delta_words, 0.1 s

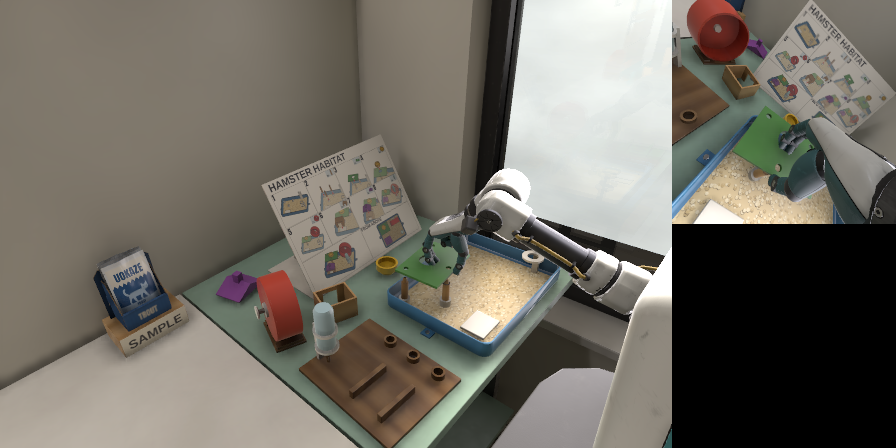R 195 575 794, 0 100 1, -75 -1 66, 38, tips 16 19 124, 24 72 125, 7 72 125, -10 43 56, -22 42 51. Base. Camera 689, -4 50 87, 100 7 0

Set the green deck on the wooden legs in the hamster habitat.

R right 1 down 14 cw 4 close 15t500526493i498486497m499487496r500500500l501500500 B500500500
